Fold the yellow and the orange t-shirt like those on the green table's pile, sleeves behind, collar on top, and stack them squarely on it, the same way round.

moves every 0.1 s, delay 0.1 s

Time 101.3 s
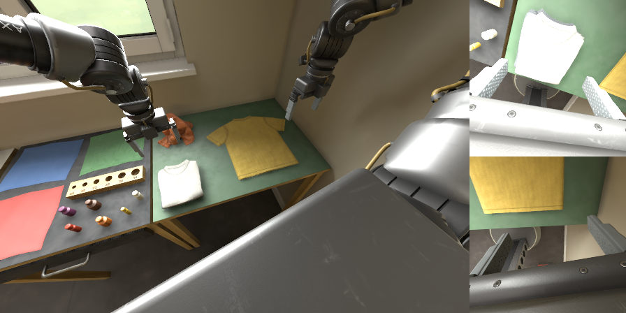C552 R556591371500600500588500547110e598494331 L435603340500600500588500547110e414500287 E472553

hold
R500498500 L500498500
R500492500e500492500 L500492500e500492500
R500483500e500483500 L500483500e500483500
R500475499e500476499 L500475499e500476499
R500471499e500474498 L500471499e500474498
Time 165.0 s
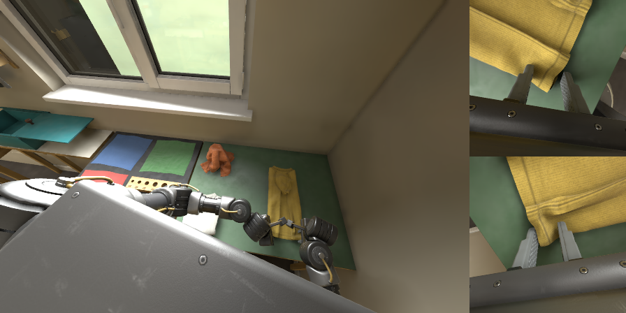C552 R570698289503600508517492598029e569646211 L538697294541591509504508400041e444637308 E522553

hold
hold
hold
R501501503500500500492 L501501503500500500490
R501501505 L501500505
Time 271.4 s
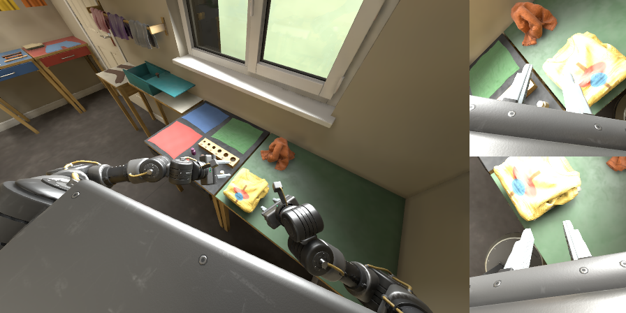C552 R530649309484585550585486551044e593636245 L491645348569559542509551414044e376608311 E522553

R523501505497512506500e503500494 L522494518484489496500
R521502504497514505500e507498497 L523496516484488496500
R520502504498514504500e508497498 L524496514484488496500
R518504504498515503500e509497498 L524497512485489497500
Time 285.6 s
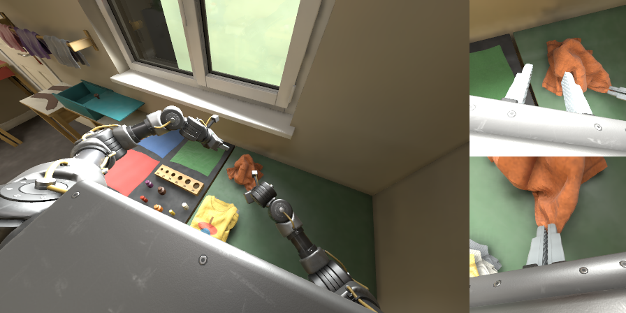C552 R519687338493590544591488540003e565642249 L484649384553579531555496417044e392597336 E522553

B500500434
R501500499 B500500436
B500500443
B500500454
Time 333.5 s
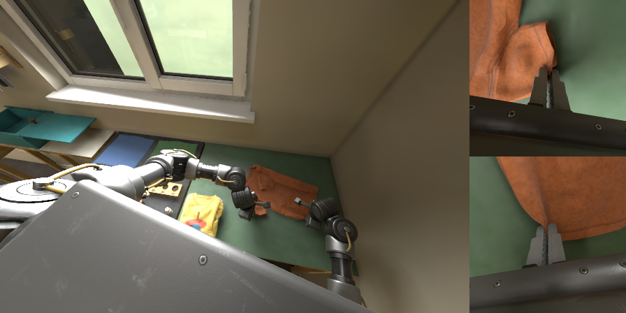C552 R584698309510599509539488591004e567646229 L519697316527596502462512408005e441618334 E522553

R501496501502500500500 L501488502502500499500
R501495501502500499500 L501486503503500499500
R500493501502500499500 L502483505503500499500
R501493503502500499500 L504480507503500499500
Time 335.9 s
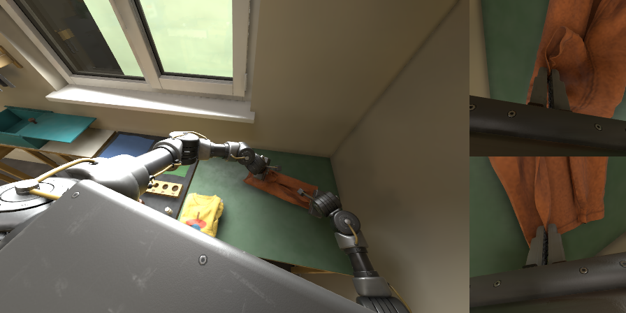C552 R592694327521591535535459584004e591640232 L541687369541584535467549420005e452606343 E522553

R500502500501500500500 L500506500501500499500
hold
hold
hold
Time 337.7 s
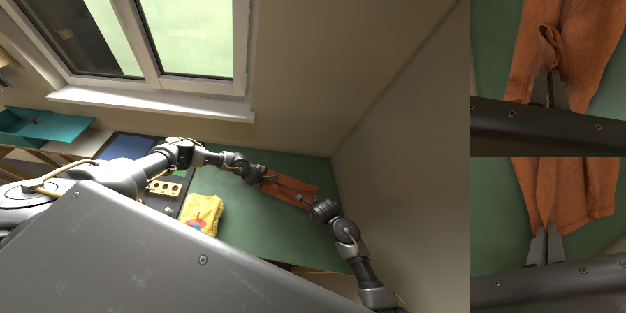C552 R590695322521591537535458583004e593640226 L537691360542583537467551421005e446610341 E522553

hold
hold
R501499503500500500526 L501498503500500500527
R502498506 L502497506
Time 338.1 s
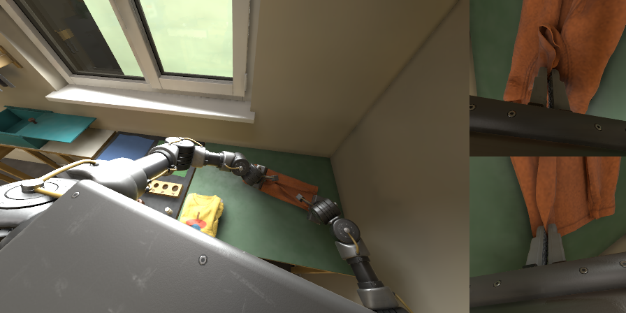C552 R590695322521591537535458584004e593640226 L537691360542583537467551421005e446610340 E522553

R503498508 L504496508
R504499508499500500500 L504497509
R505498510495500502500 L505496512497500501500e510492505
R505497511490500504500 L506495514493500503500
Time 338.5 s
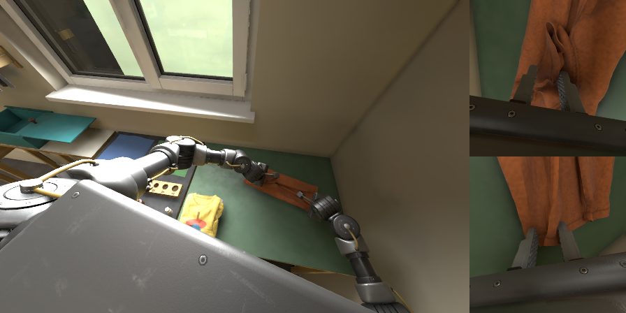C552 R592695325521591536535459584030e592640229 L538690363541583536467551420032e448609341 E522553

R504497512487500506500 L507494516491500504500
R504498512486500505500 L506495517491500504500
R504497513491500503500 L508495516494500503500
R505496513496500501500 L510495517
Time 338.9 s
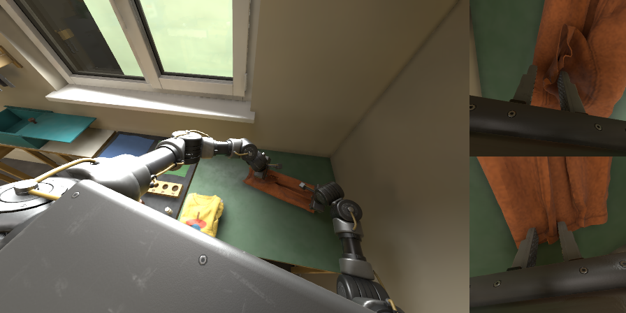C552 R594693330514597519538477590030e580641244 L542687370537589526465540415032e457604343 E522553

R506496512 L511495516
R507495512 L512494516
R504489510 L512489512
R502482505 L512484506
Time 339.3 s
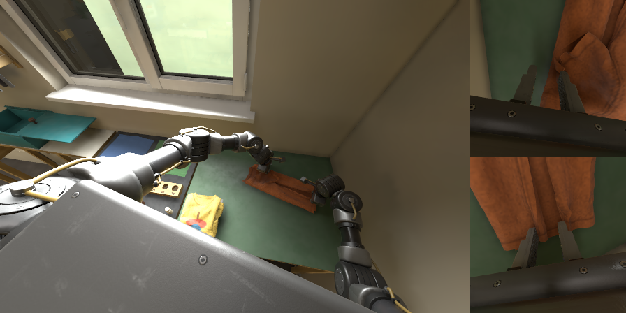C552 R596692335514597519538477590030e581639249 L545686376537589526465539415032e462602343 E522553

R500476502 L512480503
R500477501 L512480501
R501485501 L507487500
L503494500
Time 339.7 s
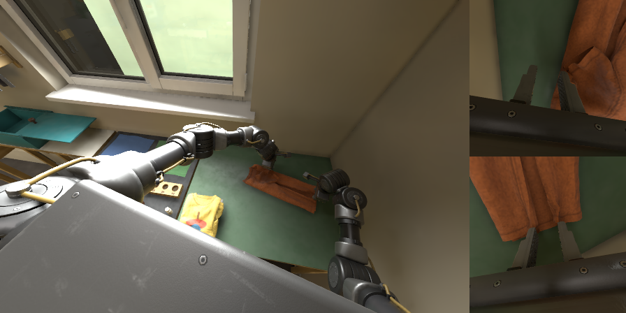C552 R596683336514597519538477590030e577639253 L551678377537589526465539415032e467597344 E522553

R500499500
hold
hold
R500500499
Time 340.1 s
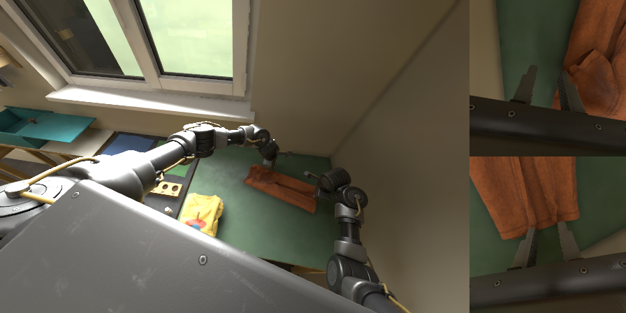C552 R596683336514597519538477590030e576639253 L550678377537589526465539415032e467597344 E522553

R500500499500500500512 L500500500500500500510
R500499499501503501500 L499499500500502501500
R499497498502506502500 L498498500500504501500
R499496497503508502500 L497497499500506502500
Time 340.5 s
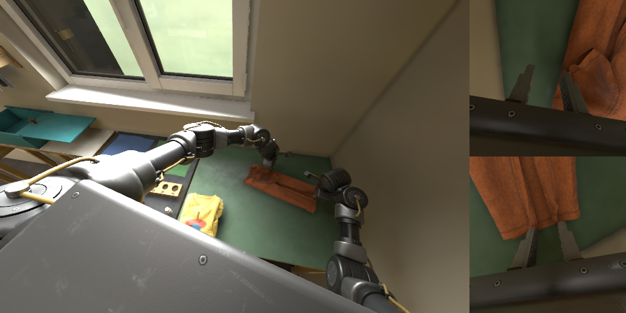C552 R596682336514597519540477589037e576639252 L550678377537590525463539416042e467597344 E522553

R498496496503509501500 L497497499501506502500
R498496496503510501500 L497496499501506502500
R499496496504511502500 L496496499501507503500
R499495496504511503500 L496496499501508503500
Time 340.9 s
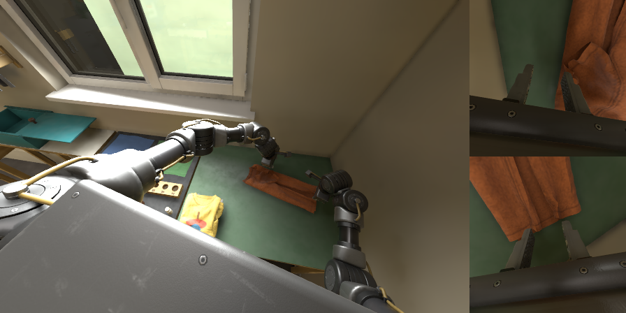C552 R595681334514597521551474582042e575640250 L549676377536590523456539419042e466596346 E522553

R499494496504512503500 L496496498501509503500
R498493495504513503500 L496496498500509503500
R498493495505514503500 L496495498500510503500
R498493494506515504500 L495495499501511503500
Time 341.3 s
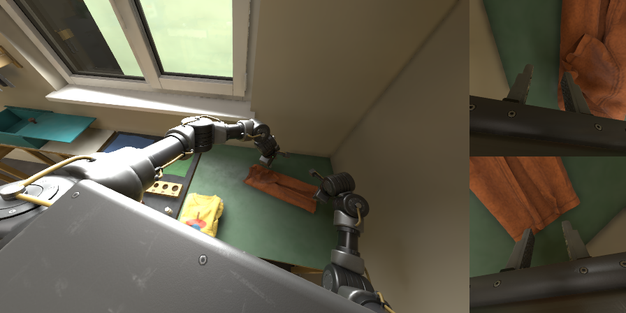C552 R595678332514596525565472571042e572641247 L547675376535592520445537426042e466593347 E522553

R498493493506516504500 L494495498501511504500
R498492493506517504500 L494494498501511504500
R498491493506518505500 L495493498501512504500
R498491493506518505500 L494494498501513503500
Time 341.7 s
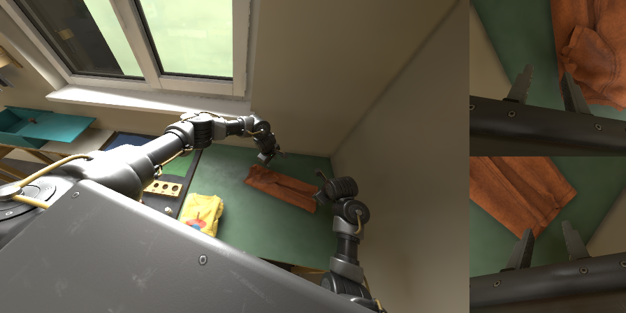C552 R594675330515594529581471552042e570643243 L545673376533593516432535436042e466590348 E522553

R497491493506518506500 L494494498501514503500
R497491493507518506500 L493494498501514503500e500486506
R497491493507518506500 L494493498501513503500e501486505
R498491493507517506500 L494494498500513503500e501489504
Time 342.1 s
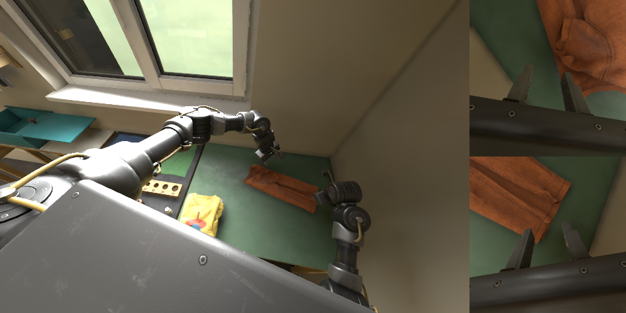C552 R593672327515593534593475527042e568644238 L543670375532594511420533450042e465586350 E522553

R498491493506517506500 L495494498500513503500
R498492494506516506500 L495494499501512503500
R498492494506516506500 L494494498501512502500
R498493494506515506500 L494495498500512502500
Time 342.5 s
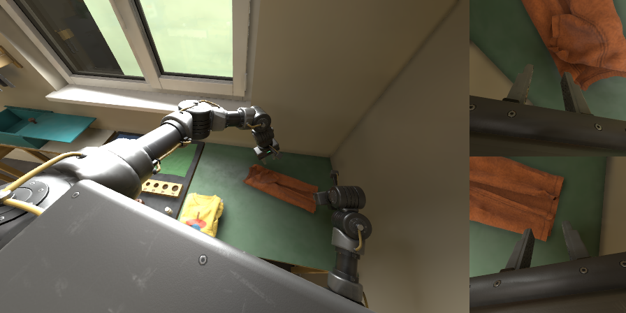C552 R592668325516591538598482504042e566645234 L541668374530595507411530465042e465582352 E522553

R498493494505514506500 L495495498500511502500
R498493495505513506500 L496495498500510502500
R499494496505512506500 L496495499500509501500
R499495496505511505500 L496496499500509501500
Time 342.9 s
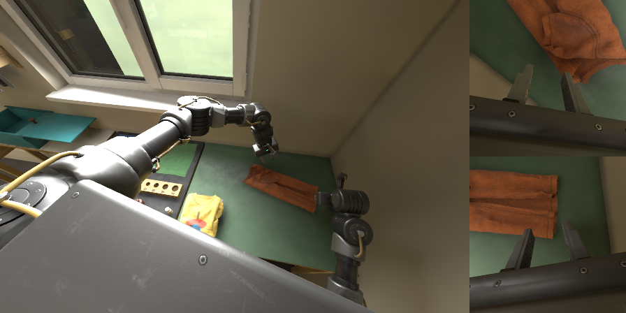C552 R592665322516589542598491482042e564646230 L539666374528596502406528480042e465579353 E522553

R498495496504510504500 L496496499500508501500
R498495496503509504500 L497496498500507501500
R499496496503508504500 L498496499500506501500
R499496496503508504500 L498497499500507501500
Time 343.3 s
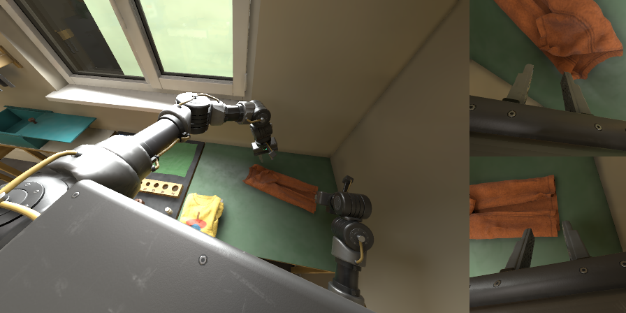C552 R591664321516588544596497470042e565646228 L538665373527596500404527489042e465577353 E522553

R499496497503507504500 L497497499500506500500
R499498498502505502500 L498499499500504500500
hold
L500500500
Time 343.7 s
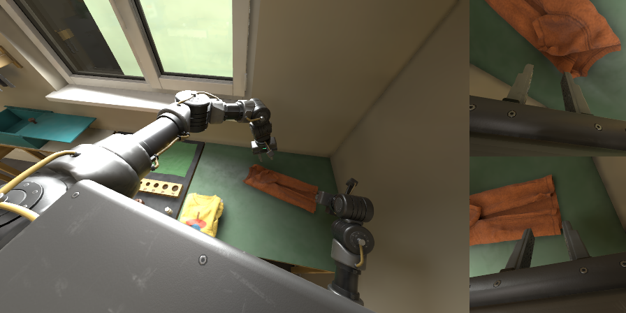C552 R591663320516587546593502462042e564647226 L537664373527596498404527495042e465576354 E522553

hold
hold
hold
R499499501 B501500498
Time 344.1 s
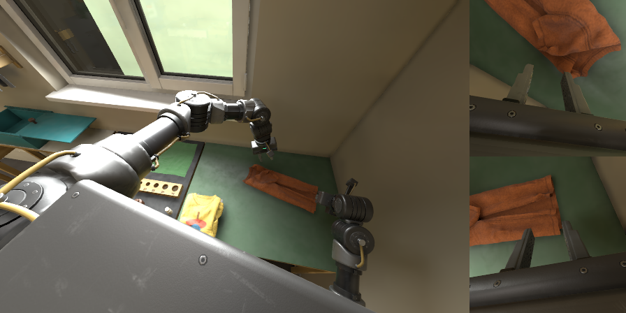C552 R591663320517587546593502462042e565647226 L537664373527596498404526495042e465576354 E522553

R498499501 L502500499 B501500496
R498500501500499500500 L504500499500501500500 B501500494
R497500500 L506500498 B502500492
R496500501500499500500 L505500498 B502500490
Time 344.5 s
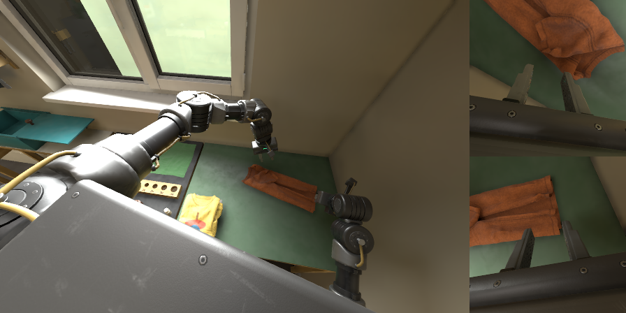C552 R590663320516587546593502463042e565647226 L538664373527596498404527496042e465576353 E522553

R494500502500498500500 L505500498500501500500 B503500488
R493500503 L505500498 B503500486
R490500504500498501500 L505500498500501500500 B503500485
R489500506500497500500 L504500499 B503500483
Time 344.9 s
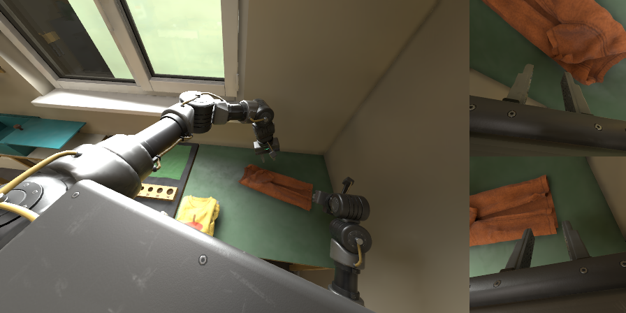C552 R588663321515587547594502465042e565647226 L540664372527596497404527497042e467576353 E522553

R487500506500496500500 L504499499500501500500 B504500482
R487500506500496500500 L504499499 B505500480
R485500507500496500500 L504500499500501500500 B505500479
R484500508500496500500 L503501499 B505500478
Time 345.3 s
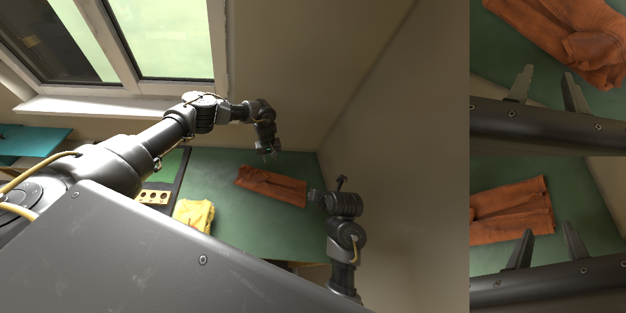C552 R583663324513587547595502469042e564646228 L542664371527596497404527498042e468576352 E522553

R483500508500496500500 L503500499 B505500477
R481500508500496501500 L503500498 B505500477
R480500509500495500500 L502499499500501500500 B505500476
R479500509500495500500 L501500499 B506500475
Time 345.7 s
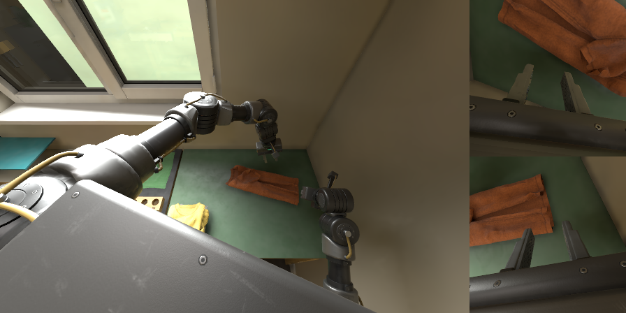C552 R576663327510587548597503475042e564646230 L543664371527596497404526498042e469576351 E522553

R480500508500495500500 L501500500 B506500476
R479500508500495500500 B506500475
R479499508500495500500 L501500500 B505500476
R478499508500494500500 B505500476
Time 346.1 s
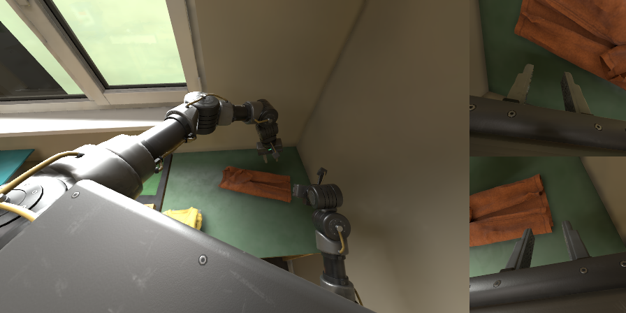C552 R567663330507587548598502482042e565646232 L543664371526596497404526499042e471576351 E522553

R478500507500494501500 L500499499 B505500476
R478500507500495501500 B505500476
R479500507500495500500 L499500500 B505500477
R479500507501495500500 L498500501 B505500479
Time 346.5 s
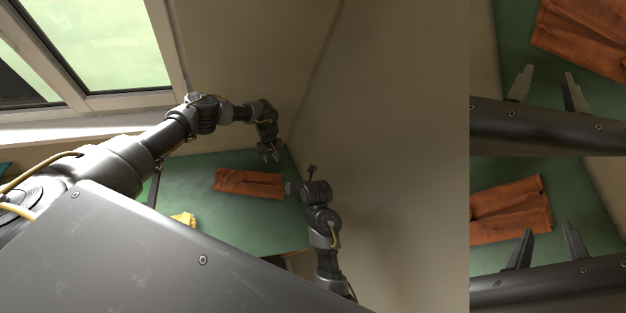C552 R559663333503587549599503489042e563645235 L543664371527596497404526499042e470576351 E522553

R480500506500495500500 L497500501500499500500 B505500480
R480500505500495500500 L497500501 B504500481
R481499505500495500500 L497500501 B504500482
R482500504500496500500 L497500501 B504500484
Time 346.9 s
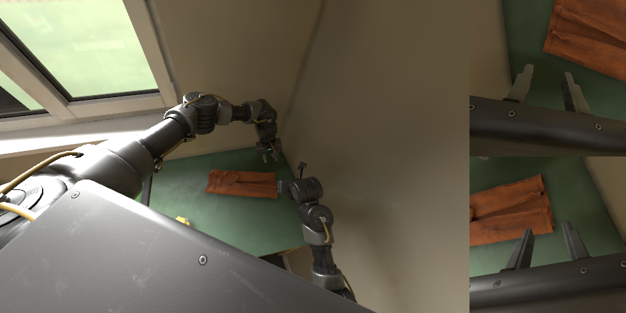C552 R551663335500587549600502495042e562645238 L542664371526596497404526498042e469576351 E522553

R483500504500496500500 L496499501500499500500 B504500486
R485500504500497500500 L496500501 B503500487
R487499504500497500500 L496500501 B502500489
R488499503500497500500 L496500501 B502500490
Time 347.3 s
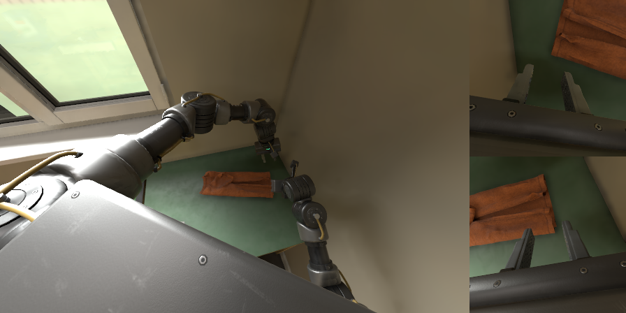C552 R544663337498587549600502501042e561644240 L540664372526596497404526497042e469576352 E522553

R489500502500497500500 L495499501501499500500 B502500493
R491500502 L495500501 B501500495
R492500502500498500500 L494500502500499500500 B500500497
R494500502 L494500501500499500500
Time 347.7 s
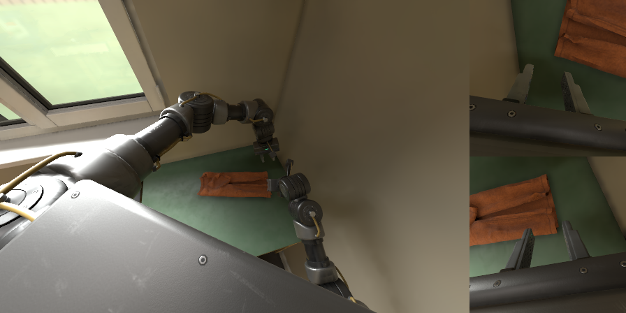C552 R541663338497587549600502503042e560644241 L539664372526596498404526497042e467576353 E522553

R496500501 L495499501500499500500
R497499501 L496500501500499500500
R498500501500499501500 L497500501
hold
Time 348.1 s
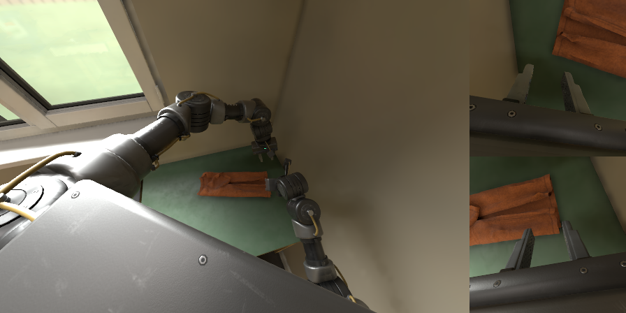C552 R539663339496587549600502505042e560644242 L537664373527596498404526495042e465576354 E522553

R500500500500500500500
hold
hold
hold
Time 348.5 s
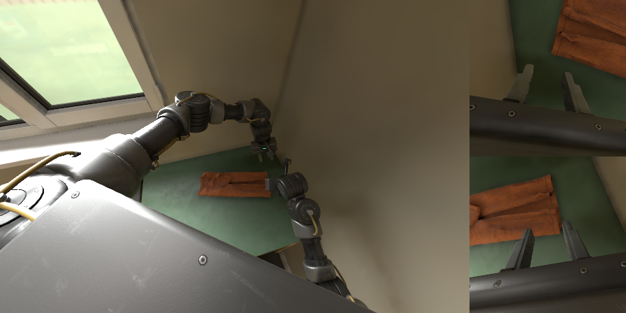C552 R539663339496587549600502505042e559644242 L537664373526596498404526495042e464576354 E522553

R500502500 L500502500
R500508500e500508500 L500508500e500508500
R500517500e500517500 L500517500e500517500
R500525500e501524499 L500525500e500525500
R500529500e502524499 L500529500e501527499
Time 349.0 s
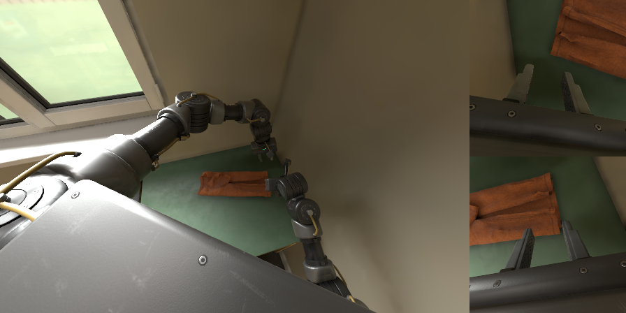C552 R539663339496587549600502505042e560644242 L537664373527596498404526495042e465576354 E522553

R500528500e502524499 L500528500e501526499
R500524500e500523500 L500524500e500523500
R499521500e499523500 L500521500e500522500
R499517499e497522501 L500517500e499520501
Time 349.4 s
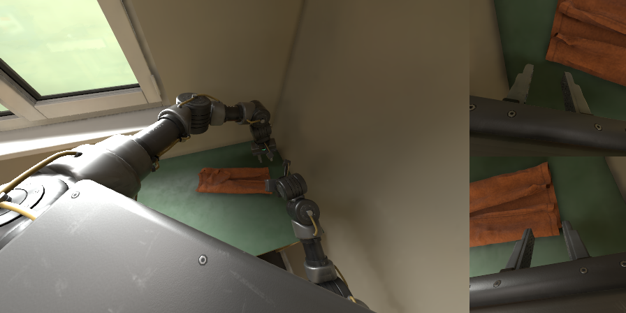C552 R539665339496587549600502505042e560644242 L537666373526596498404526495042e465577353 E522553

R500510499e497517502 L500510500e498513502
hold
hold
hold
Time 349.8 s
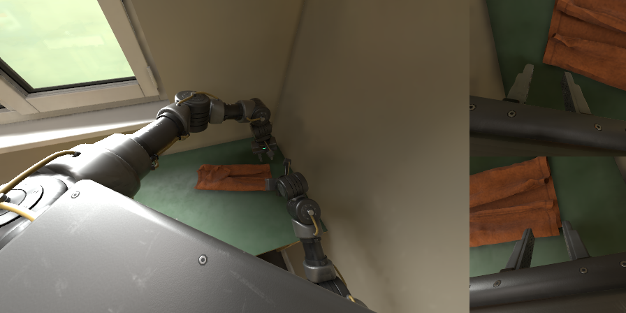C552 R539662338496587549600502505042e559644242 L537663373527596498404526495042e464576354 E522553

hold
hold
R501504503500500500503 L502502499501500503503
R501507505500500501500 L503503498502500507500
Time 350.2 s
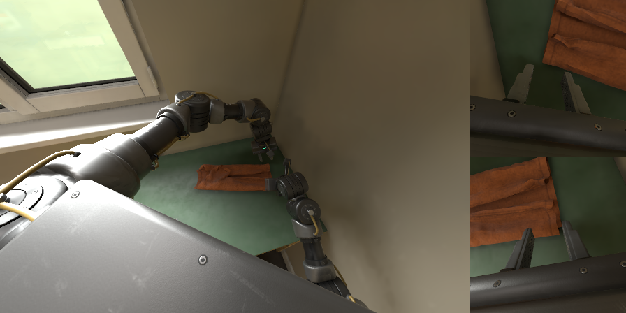C552 R539662339496587549600502505042e559644242 L537664373527596498404526495042e464576354 E522553

R502510506 L505505497502500510500
R502512506500500502500 L505507497503500511500
R502514507499500502500 L505511496503500513500
R501515507499500502500 L504513497504500514500
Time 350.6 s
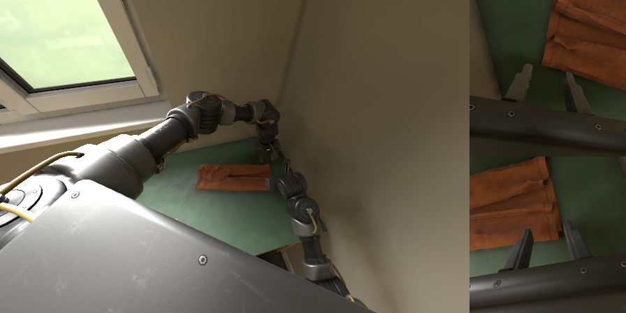C552 R540666341494587549600504505045e558644243 L538666372516599501401516496045e475575350 E522553

R501516507500500502500 L502516497504499515500
R502517506 L501516497504499514500
R502516504 L502516496503500509500
R501514503 L502517497
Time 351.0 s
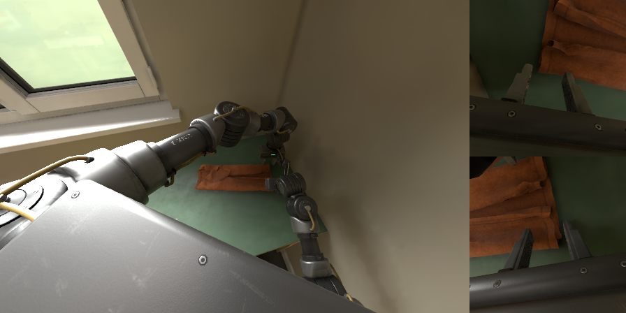C552 R540672344492587548600506505045e557644243 L539672371497600505400497495045e495577338 E522553

R500512502 L500518499e520518473
R499510503 L500516499e517516476
R500507501 L501509499
L502503500
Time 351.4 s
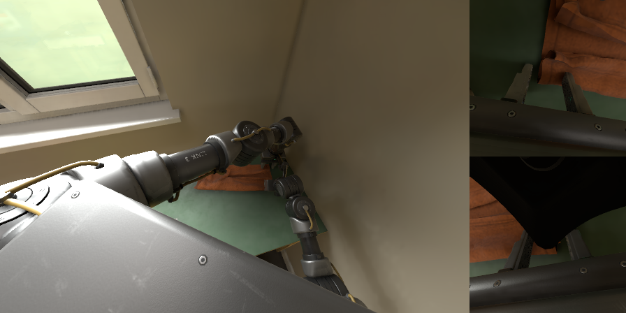C552 R541677345492587548600506505045e559644243 L540678370494600507400494496045e504584326 E522553

hold
R500501500
hold
L500501500
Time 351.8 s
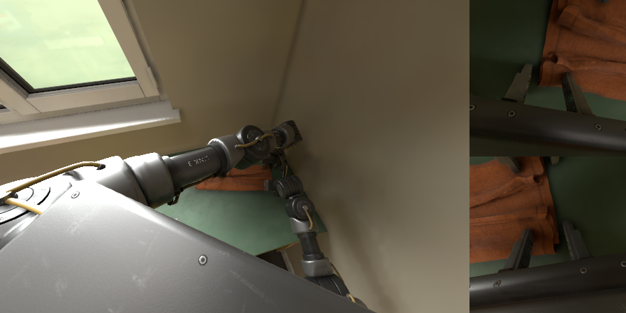C552 R541678345492587548600506505045e559644243 L540679370494600507400494496045e505585325 E522553

R499501500499500500490 L499501500500500501490
R497501500499500501500 L497501500500500502500
R496501500 L496501500e499499502
R497501500500500501500 Le498499503
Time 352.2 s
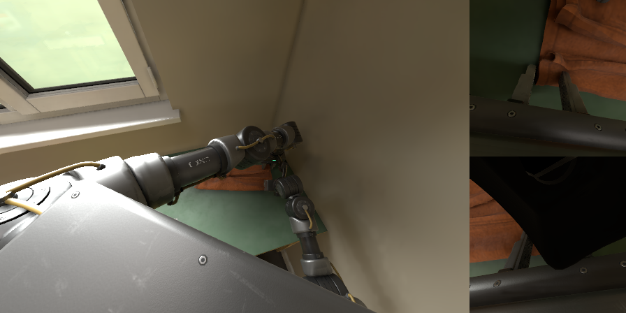C552 R540678345492587548600507505044e558644244 L539679370492599507400492496035e505585325 E522553

hold
hold
hold
hold
hold
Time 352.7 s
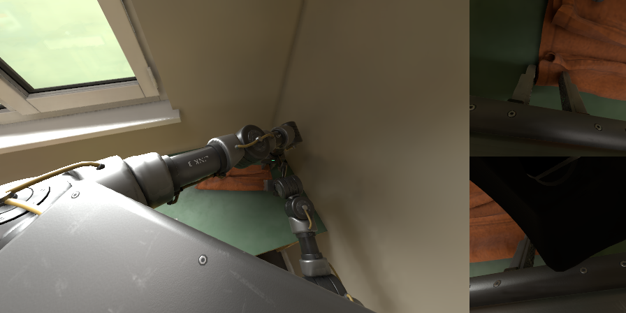C552 R540678345491587548600508505035e557644243 L539679370492599507400492496035e504585326 E522553

R497501500500500502490 L497501500500500502490
R496501499500500503500 L495501500500500503500
R496501499 L496500500500500503500
hold
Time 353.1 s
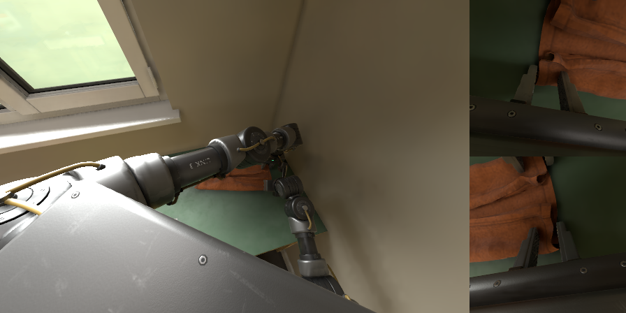C552 R539678345488587548599511505025e555644243 L538679370489599507401489496025e505585325 E522553

hold
hold
hold
hold
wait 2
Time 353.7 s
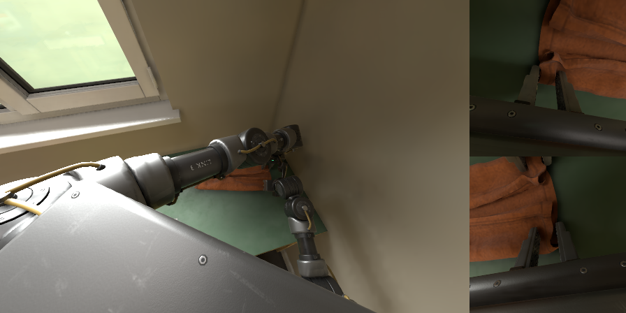C552 R538678345488587548599511505025e554644243 L538679370488599507401489496025e505585325 E522553

R500501501e506500503
Re513499505
Re517499506 L500501501
R499501500499500502490e509499505 L500501500500500501490
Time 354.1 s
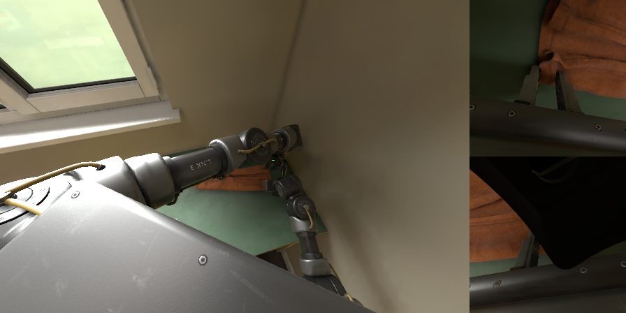C552 R538678345488587548599511505025e556644243 L538679370488599507401489496025e505585325 E522553

R497501500499500506500e493499503 L499501499500500502500
R496501500499500507500 L498501500500500503500
R497501500 L498501500
hold
